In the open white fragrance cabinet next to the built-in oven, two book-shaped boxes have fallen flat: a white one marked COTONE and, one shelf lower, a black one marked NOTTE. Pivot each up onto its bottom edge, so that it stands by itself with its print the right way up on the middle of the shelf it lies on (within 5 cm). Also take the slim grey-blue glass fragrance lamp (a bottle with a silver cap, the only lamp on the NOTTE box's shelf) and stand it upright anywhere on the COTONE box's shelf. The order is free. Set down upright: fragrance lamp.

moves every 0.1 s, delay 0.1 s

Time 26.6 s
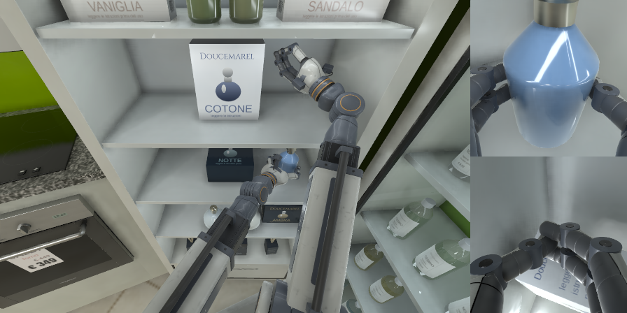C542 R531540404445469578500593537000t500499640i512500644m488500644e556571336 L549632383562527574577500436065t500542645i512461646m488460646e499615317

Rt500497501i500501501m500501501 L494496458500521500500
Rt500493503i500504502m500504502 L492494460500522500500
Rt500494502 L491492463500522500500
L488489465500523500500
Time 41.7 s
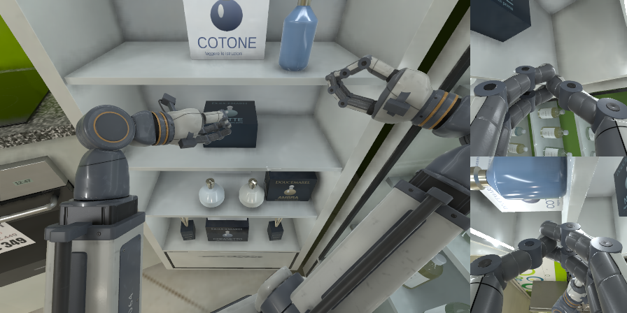C542 R548537351425493566495600505000t500498640i512501645m488501645e578559300 L492566349567539563560421486000t500506644i512498646m488498646e451559293

R499518499e500519500 L500518499e500520499
R499519500e500520500 L500519500e500520500
R500522500e500523500 L499522500e500523500
R500523499t500505498i500496498m500496498e500524500 L499523499e500524500
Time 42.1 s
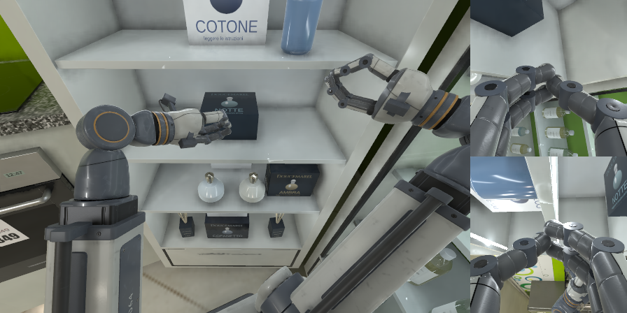C543 R550540349426493567495600505000t500493643i512504646m488504646e580562298 L494569348568539562559421485000t500506644i512498646m488498646e452562292

R500522499t500517491i500487493m500487493e500523500 L499522499e500523500
R499520499t500525485i500479488m500479488e500521500 L500520499e500521499
R499520500t500519489i500484491m500484491e500521500 L500520500e501521500
R499521500t500510494i500490495m500490495e500522500 L500521500e501522500
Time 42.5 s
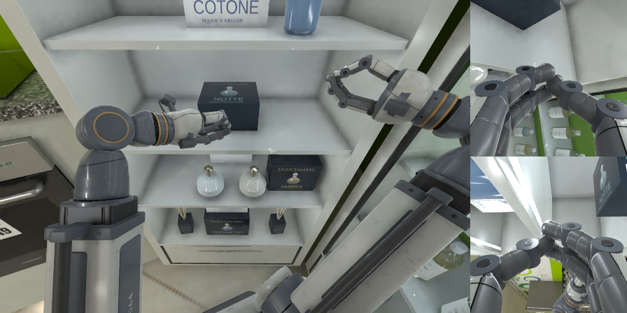C542 R548541351427493568495600505000t500499640i512501644m488501644e578562300 L492570351569539561559421485000t500506644i512498646m488498646e450563295

R500521500t500503498i500496498m500496498e500522500 L500521500e500522500
R500518499t500498501i500501501m500501501e501520500 L499519499e500520500
R500514499t500494503i500504502m500504502e501516500 L499515499e500516500
R499510499t500494502e500512500 L499510500e500511500
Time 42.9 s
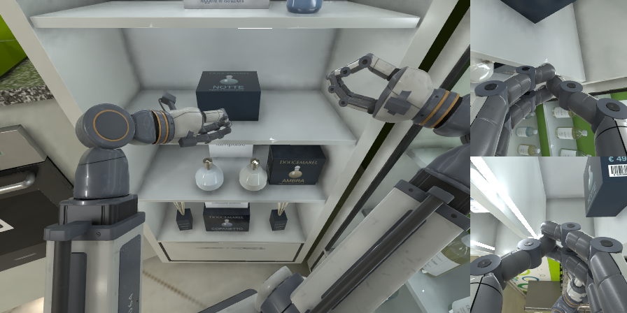C543 R552540347427493568495600505000t500498641i512501645m488501645e581561295 L496569347569539561559421484000t500506644i512498646m488498646e453562291

R499506500 L500506500
R499503500
hold
Rt500510496i500492496m500492496
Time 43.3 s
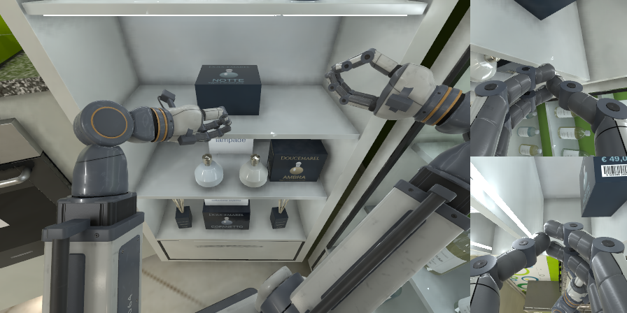C542 R553534349427493567495600505000t500492643i512504646m488504646e583555298 L498562348568539561559421485000t500506644i512498646m488498646e455556293

Rt500521489i500483491m500483491
Rt500524485i500480488m500480488
R499499501t500516490i500486492m500486492 L498499501500499499500
R498501511499502501500t500508495i500492496m500492496 L489492507500498496500
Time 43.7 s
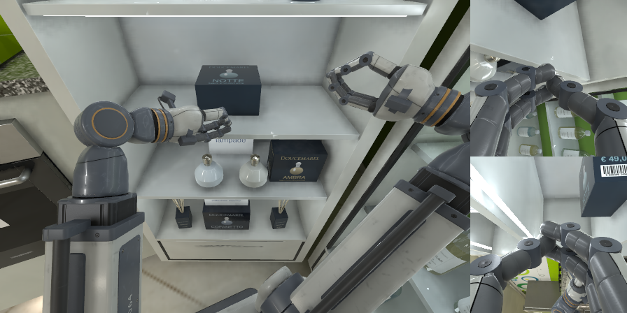C542 R553537352427493567495600505000t500499640i512500644m488500644e583559301 L498566351568539561559421485000t500506644i512498646m488498646e455559296

R495503523499504502500t500502499i500497499m500497499 L479484514501496492500
R491504534498507502500t500496501i500502501m500502501 L468476523501493487500
R489503541497509501500t500494503i500504502m500504502 L462471528501492484500
R488501545496511501500t500495502 L458468532500492484500
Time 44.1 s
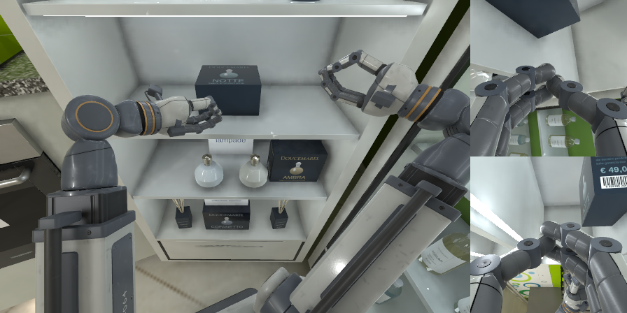C542 R552535357430492571493600504000t500497641i512501645m488501645e580557303 L490557354569532566551415488000t500506644i512498646m488498646e449555296

R489500547496511501500 L458467534499492484500
R489499547496510500500 L459469537498491484500
R490499548496509500500t500503498i500497498m500497498 L460473540497491485500
R491498548495508500500t500515492i500488493m500488493 L463479546496491486500
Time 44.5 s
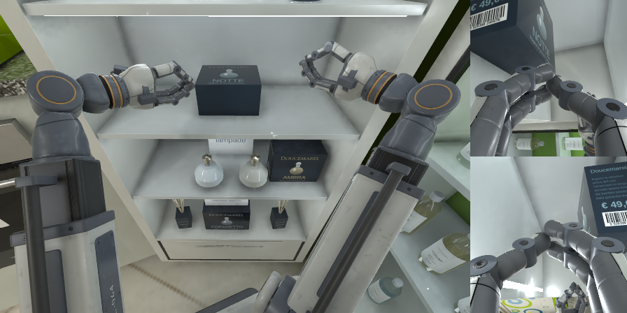C542 R547539380440496580492600499000t500493643i512504647m488504647e572558317 L473547372566517573531405494000t500506644i512498646m488498646e437552308

R491498549494507499500t500524485i500480488m500480488 L467484551495491487500
R492498549494505499500t500520488i500483490m500483490 L475491555494491488500
R492500547493503499500t500511494i500489495m500489495 L482497557493492489500
R493504542493501498500t500504498i500495498m500495498 L491503554492494491500
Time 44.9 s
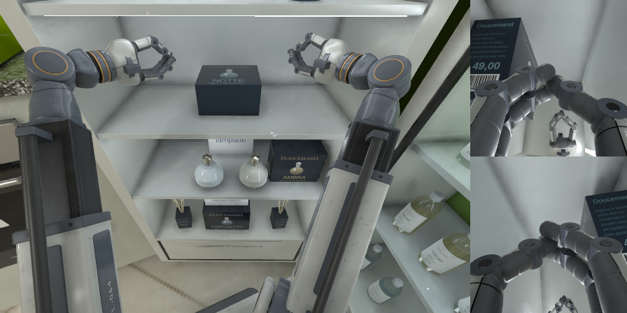C542 R544539400448503585493599492000t500500640i512500644m488500644e567553332 L460540393560512580513401505000t500506644i512498646m488498646e428548325

R494507536493499497500t500498501i500500501m500500501 L497506548492496493500
R495508529493498497500t500493503i500504502m500504502 L501508540492498496500
R495508523493498497500 L501510534492499498500
R495508517494498497500t500495502 L502510527493500498500
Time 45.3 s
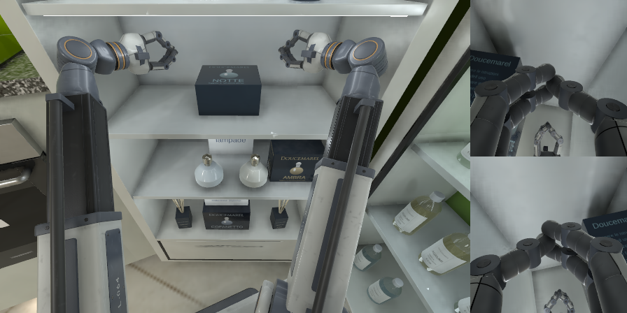C542 R541539413447514584496598481000t500497641i512502646m488502646e566546344 L457539411556515581502401517000t500506644i512498646m488498646e427543340

R496507513495498498500 L503509521494500499500
R497504507497499499500 L502504511496500500500
Rt500510496i500492496m500492496
Rt500520489i500483491m500483491 L500499498
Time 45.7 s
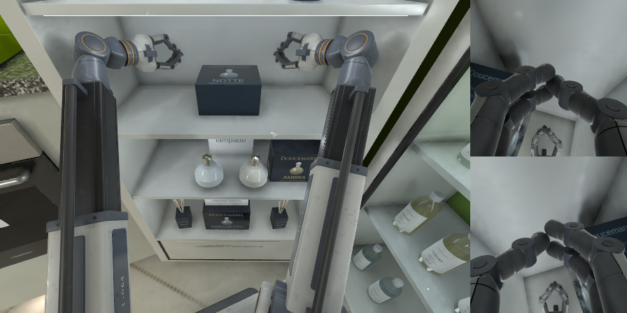C542 R539543419445521581500597474000t500492643i512504647m488504647e566544351 L458543420557522579501403526000t500506644i512498646m488498646e427542350

Rt500524485i500480488m500480488
R500498499t500516490i500486492m500486492
Rt500508495i500492496m500492496
R500498499t500501499i500497499m500497499
R501498499t500496501i500502501m500502501 L500498498
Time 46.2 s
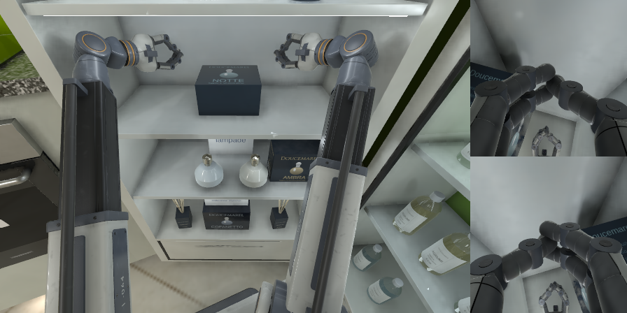C542 R539543419446522581500597474000t500499640i512500644m488500644e565544351 L458544420557522580501403526000t500506644i512498646m488498646e428542350

Rt500494503i500504502m500504502
L500498499
Ri500503501
hold
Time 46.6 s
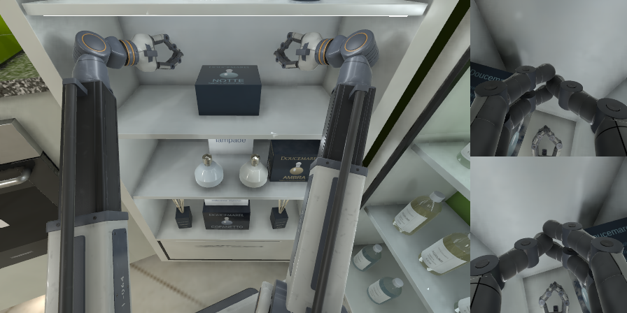C542 R540543419446522581500597474000t500494642i512503646m488503646e566544351 L458543420557522580501403526000t500506644i512498646m488498646e428542350

R498504501499500500500t500498500 L501504500499500500500
R496514503497500500500t500509495i500492496m500492496 L504513503497500499500
R494524507495500500500t500520489i500483491m500484491 L507523507495500499500
R493530509493500500500t500524485i500480488m500480488 L509530510493500500500
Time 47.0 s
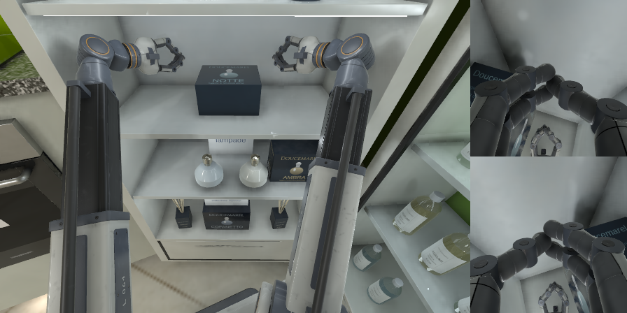C542 R539547421446524580500596471000t500495642i512502645m488502646e565546352 L460547421557524579500404529000t500506644i512498646m488498646e428544351

R492532509493500500500t500516490i500486492m500486492 L510532510493500500500
R492531507493500500500t500508495i500492496m500492496 L510530508493500499500
R491527505494500500500t500501499i500497499m500497499 L509526505494500500500
R490523503495500500500t500496502i500502502m500502502 L510522503495500500500
